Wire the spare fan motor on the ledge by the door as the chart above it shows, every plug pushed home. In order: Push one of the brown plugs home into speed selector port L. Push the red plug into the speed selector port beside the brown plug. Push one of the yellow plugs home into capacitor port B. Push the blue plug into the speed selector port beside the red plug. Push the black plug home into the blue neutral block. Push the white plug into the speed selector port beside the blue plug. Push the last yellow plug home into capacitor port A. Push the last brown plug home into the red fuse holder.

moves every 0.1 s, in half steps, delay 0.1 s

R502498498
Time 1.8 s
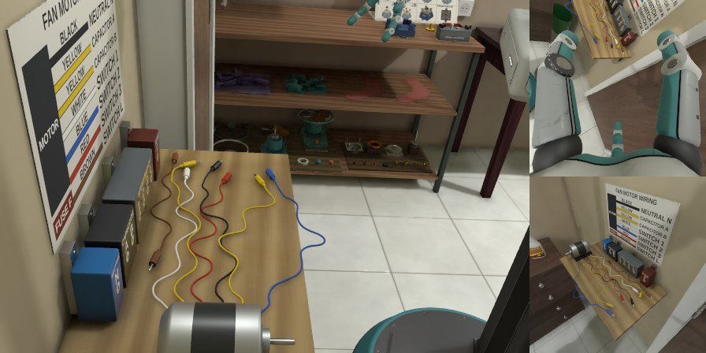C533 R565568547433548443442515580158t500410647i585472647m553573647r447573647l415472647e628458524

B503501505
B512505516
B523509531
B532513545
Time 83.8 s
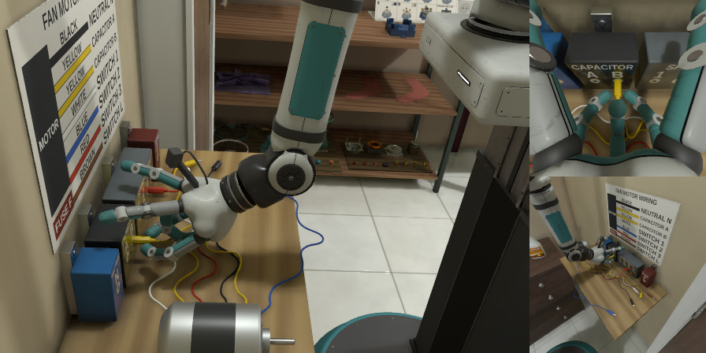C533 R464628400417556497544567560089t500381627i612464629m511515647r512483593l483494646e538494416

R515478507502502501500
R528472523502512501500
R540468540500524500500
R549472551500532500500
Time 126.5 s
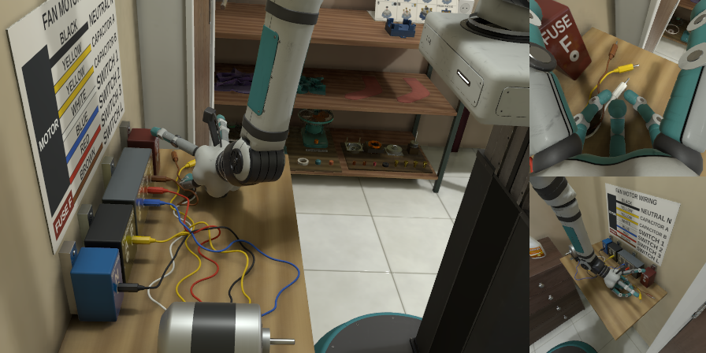C533 R477636462456556571573567492089t500381627i612464629m511515646r512483593l483494647e529502428

R519498491500532500500
R519500493500532500500
R516500495500528500500
R512498495498520499500
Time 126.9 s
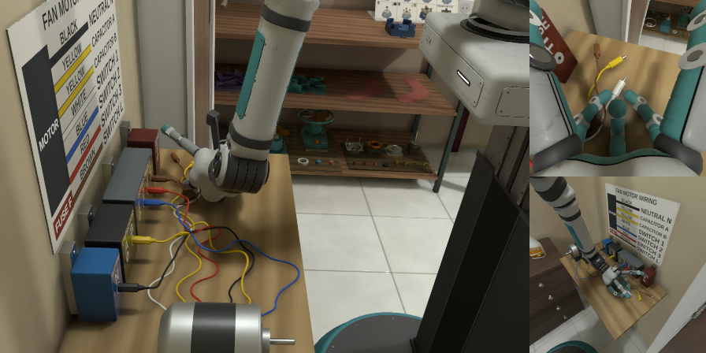C533 R481636460474556579570568476089t500381627i612464629m511515646r512483593l483494647e529505425

R509498497498514499500l499501500
R506498500501508498500
hold
hold
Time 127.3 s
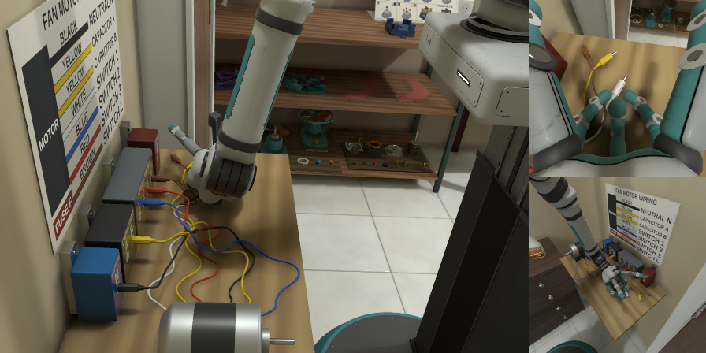C533 R483636459483556581567567467089t500381627i612464629m511514646r512483593l483494647e529506425

hold
R498498508499514502500
R496496511499530502500
R496498511500536500500
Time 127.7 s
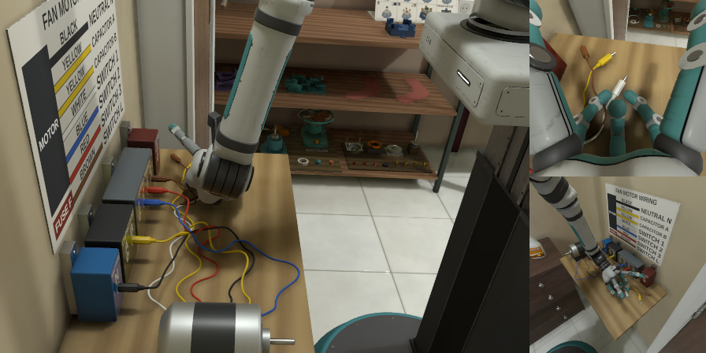C533 R483636459487556582565567465089t500381627i612464629m511514646r512483593l482494647e528507425

R497500510500534500500
R500502508500524500500
R500502506500512500500
hold
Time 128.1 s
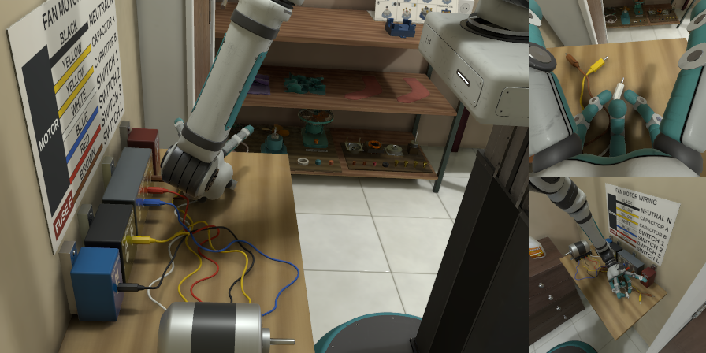C533 R483636461506556583555567450089t500381627i612464629m511514646r512483593l483494646e526512428

Rm499502501
Rl498501501
Rm499504501l498501502
Rl497502502
Rm498506502
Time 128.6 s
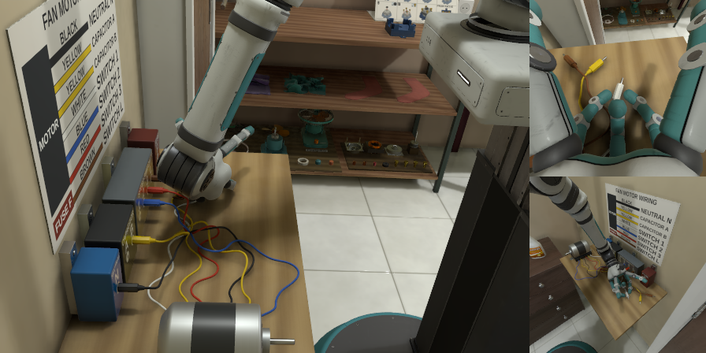C533 R483636461508556583554567450089t500381627i612464629m511514646r512483593l484494647e526513429

Rl495503502
Rm496495500l506502499
Rm493490493l511504494
Rm493491493
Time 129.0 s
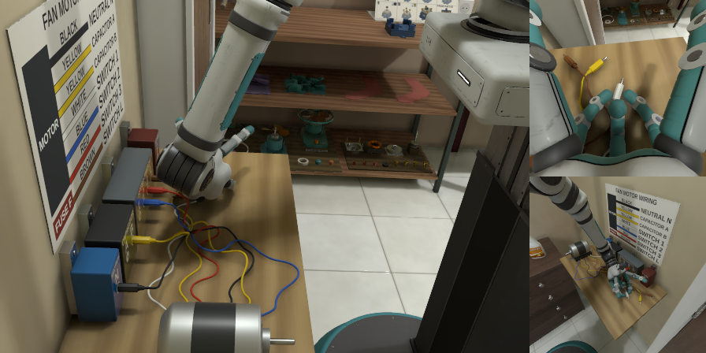C533 R483636461508556583554567450088t500381627i612464629m510513647r512483593l485495647e526513429

Rm494493494
Rm494496496l505504497
hold
Rm495496497
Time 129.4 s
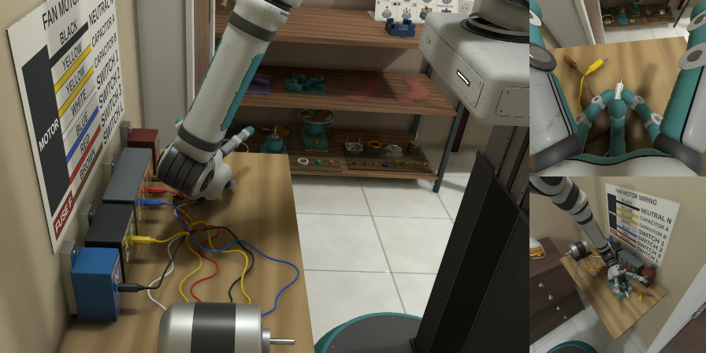C533 R483636461508556583554567449086t500381627i612464629m509509644r512483593l489495645e525513429

hold
hold
hold
R507480498
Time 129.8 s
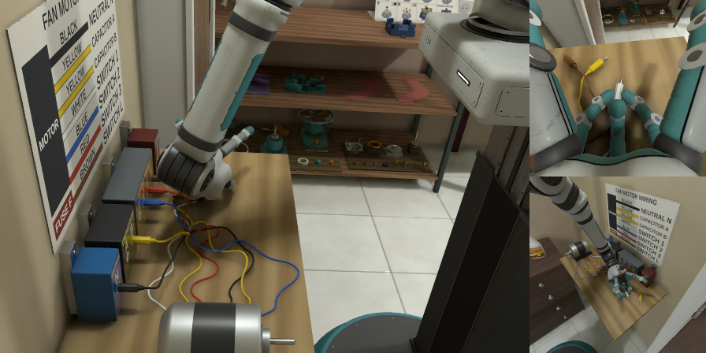C533 R483636461508556583554567450086t500381627i612464629m508510644r512483593l488496645e525513429

R514462496
R518456491
R518462489
R511476493
